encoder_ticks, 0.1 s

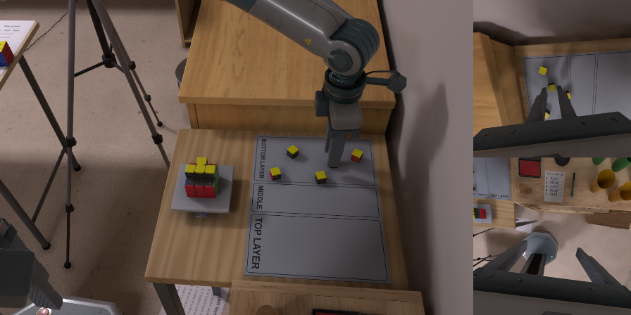R joints 100 36 -78 131 -72 98 -83, 422 -131 1196, 0 0 -100, 0 -100 0, 128. L joints 76 44 -92 68 -96 75 -146, 704 406 898, 0 0 -100, 16 -99 0, 26. Torso joints 815. Base. Camera 648 -196 1603, -14 62 -77, 98 17 -5
3189,2457,1158,3542,1229,3160,1108,128,2909,2548,1006,2824,961,2904,389,26,815,0,0,2048

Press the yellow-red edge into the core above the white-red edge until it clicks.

3189,2457,1158,3542,1229,3160,1108,128,2897,2542,1005,2811,958,2892,384,26,815,0,0,2048
